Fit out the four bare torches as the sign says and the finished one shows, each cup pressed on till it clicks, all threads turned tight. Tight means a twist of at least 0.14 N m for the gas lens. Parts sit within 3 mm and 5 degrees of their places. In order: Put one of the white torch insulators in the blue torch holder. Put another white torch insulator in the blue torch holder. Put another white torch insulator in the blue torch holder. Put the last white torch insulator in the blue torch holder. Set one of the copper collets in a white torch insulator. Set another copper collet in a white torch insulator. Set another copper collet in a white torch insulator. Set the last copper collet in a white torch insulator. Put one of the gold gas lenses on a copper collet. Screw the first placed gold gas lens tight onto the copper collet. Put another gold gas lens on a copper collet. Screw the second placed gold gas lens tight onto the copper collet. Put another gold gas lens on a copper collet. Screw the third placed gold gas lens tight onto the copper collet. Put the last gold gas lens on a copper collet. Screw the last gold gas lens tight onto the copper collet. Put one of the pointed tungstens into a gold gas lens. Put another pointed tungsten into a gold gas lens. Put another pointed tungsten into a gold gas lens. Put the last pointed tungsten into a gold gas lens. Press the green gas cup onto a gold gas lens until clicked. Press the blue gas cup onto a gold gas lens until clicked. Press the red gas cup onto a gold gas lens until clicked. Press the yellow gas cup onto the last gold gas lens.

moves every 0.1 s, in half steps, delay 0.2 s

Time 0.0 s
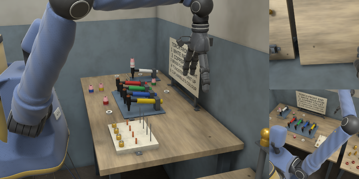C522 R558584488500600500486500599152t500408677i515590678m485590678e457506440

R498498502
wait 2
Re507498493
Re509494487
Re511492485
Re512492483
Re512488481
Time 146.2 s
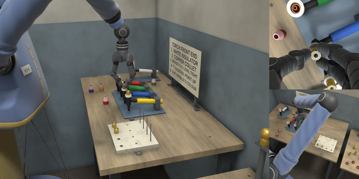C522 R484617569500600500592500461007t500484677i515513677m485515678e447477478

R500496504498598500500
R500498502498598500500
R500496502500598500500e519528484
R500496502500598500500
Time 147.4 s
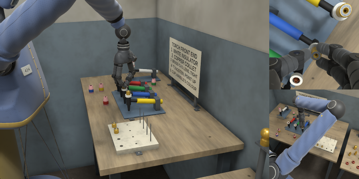C522 R485617569500600500415500447007t500484677i515513677m485515678e458493469

R496496502498598500500
R496498502500596500500e513524489
R496498502500596500500
R494496501500598500500
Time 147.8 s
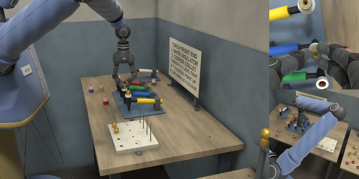C522 R485617568500600500400500508007t500484677i515513677m485514678e460497468

R496498502500598500500e511524491
R496498504498598500500
R494496503498598500500
R496498504500598500500e511522493
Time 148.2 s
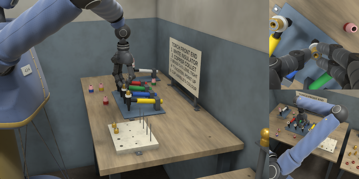C522 R485618568500600501430500572007t500484677i515513677m485515678e462501465

R496498504500598500500
R496496504500598500500
R496498506500598500500e510522495
R496498506500598500500
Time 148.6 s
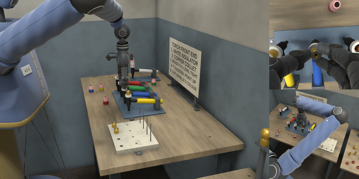C522 R485618567500600500505500600007t500484677i515513677m485514677e465506464

R496498506500596500500t500514494i500492497
R497498506500594500500t500507497i500496498m500495498e508520497
R497496506500592500500t500499500i500501500m500500501
R497498506498576500500t500498500i500502500m500502500e496488504
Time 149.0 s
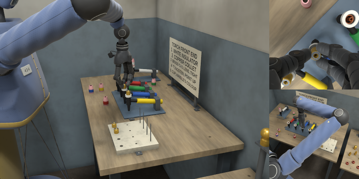C522 R484618568500600500569500572007t500484677i515513677m485514677e466510463

R498498504500512500500t500498500i500503500m500503500e483462509
R498496502500448498500t500497499i500504500m500504499
R498498500500414500500t500492500i500509501m500509500e488480497
R500498500500406500500t500492499m500508500
